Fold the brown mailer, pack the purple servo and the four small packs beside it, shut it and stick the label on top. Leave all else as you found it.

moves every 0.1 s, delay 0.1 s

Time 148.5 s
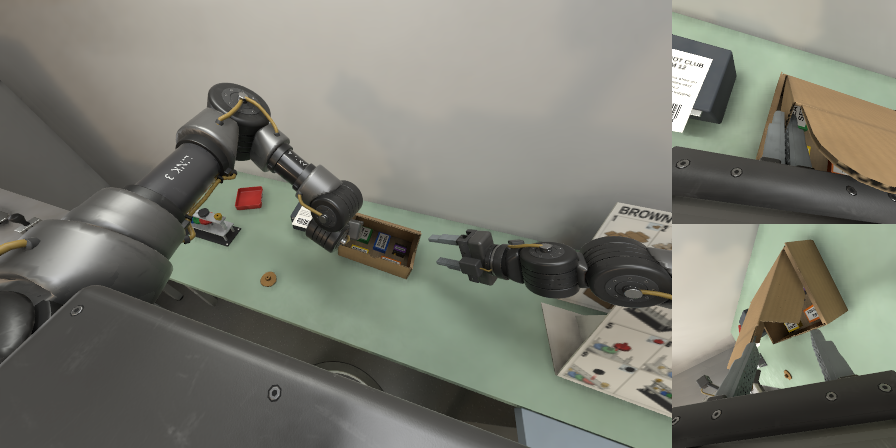C551 R568622325449563558542577453060e654553254 L515635358527570566594494467002e460550347

R497484500490495545500
R498485499489494544500e500531489
R499484499488492544500e495535497
R496485500489491540500e490539504
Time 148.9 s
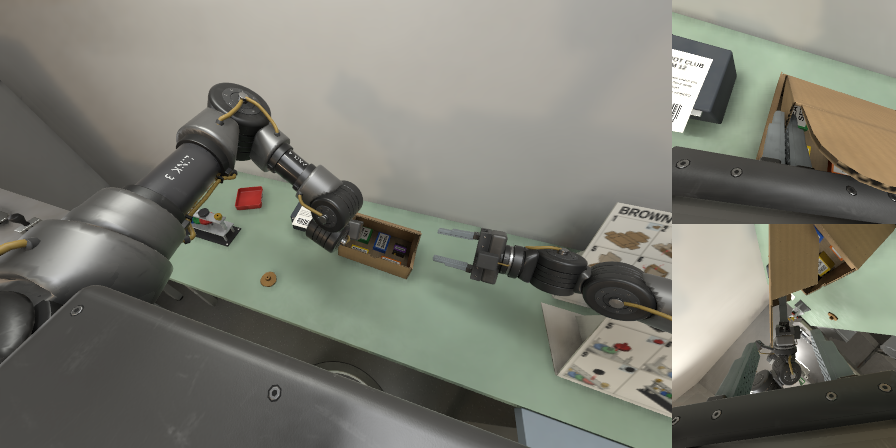C551 R566615325414523546489579440060e656565245 L515635358527570566594494467002e460550347

R483491506493494525500e487531514
R468496512e485520523
R459498516e483513529
R462500515500500500460e484510527
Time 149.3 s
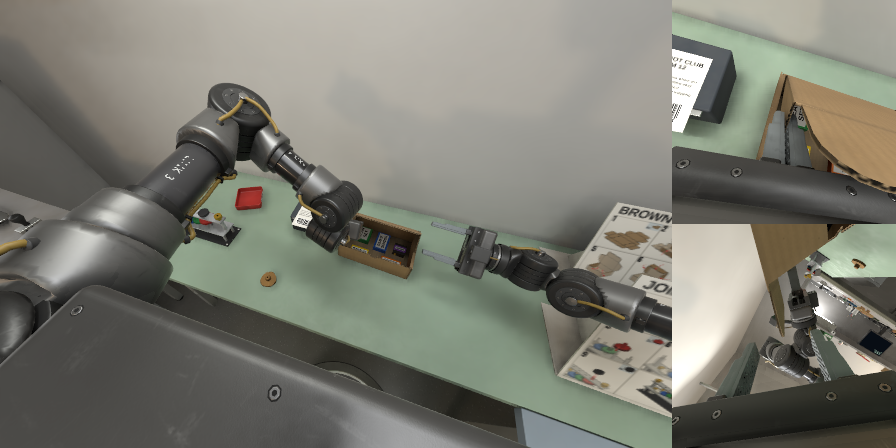C551 R560611327408501539472568432060e652577250 L515635358527570566594494467002e460550347

R477500509500500500460e489506517
R492500503500500500460
R500500500500500500460
R500500500500500500473
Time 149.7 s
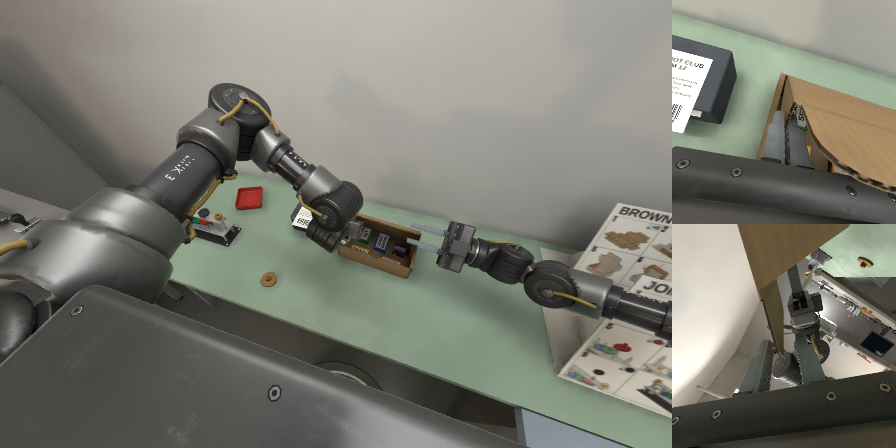C551 R550611331408500539472568432020e648579257 L515635358527570566594495467002e461551347

hold
hold
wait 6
L500499499
hold
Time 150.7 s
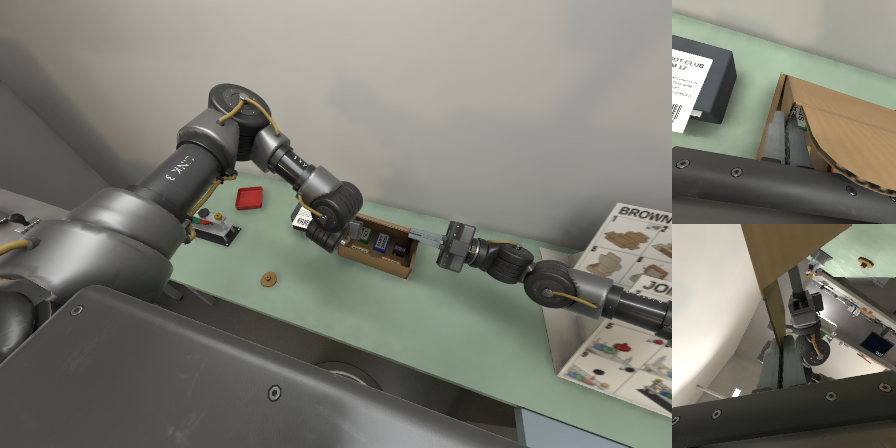C551 R550611331408500539472568433002e648579257 L515635358527569567594494467002e460551347

hold
L500499500500500500523
hold
hold
